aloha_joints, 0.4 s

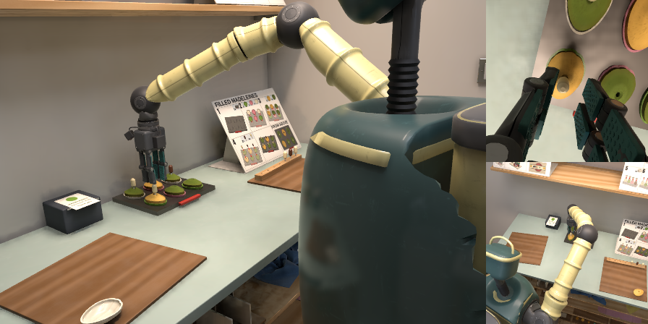R joints 128 4 39 78 -36 -64 28, 843 46 105, 0 0 -100, 25 -97 0, 30. Torso joints 529. Base. Camera -312 592 514, 76 -58 -29, -62 -78 -5
[2.229, 0.067, 0.681, 1.354, -0.637, -1.113, 0.485, 0.27, 0.529, 0.000, 0.000, 0.000]

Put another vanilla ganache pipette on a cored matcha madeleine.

[2.274, 0.198, 0.656, 1.429, -0.683, -1.128, 0.429, 0.27, 0.530, 0.000, 0.000, 0.000]
